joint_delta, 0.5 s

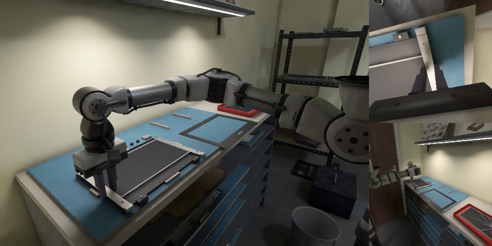R joints 17 98 -89 90 -83 91 -101, 735 260 40, 2 0 -100, 10 99 0, 19. Torso joints 580. Base. Camera 345 513 376, 49 -79 -36, -85 -52 -2

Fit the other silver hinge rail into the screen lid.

R498495497493503500501493 B500500500
